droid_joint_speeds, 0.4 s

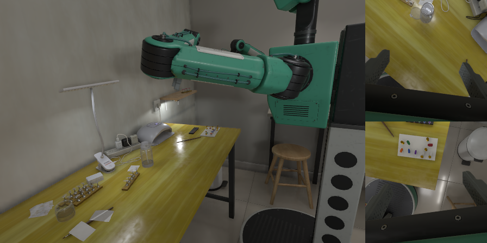R joints 81 65 -53 122 93 -99 26, 507 -298 1115, 29 17 -94, 50 -87 0, 110. L joints 108 47 -84 118 89 -110 110, 528 238 1134, 28 25 -93, 67 -74 0, 110. Torso joints 603. Base. Camera -26 960 1234, 57 -77 -29, -82 -57 -7

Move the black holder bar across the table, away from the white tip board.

[0.00, 0.01, 0.00, 0.00, 0.00, 0.00, 0.00, 0.00, 0.00, 0.00, 0.00, 0.00, 0.00, 0.00, 0.00, 0.00, 0.000, 0.063, 0.094, -0.023]
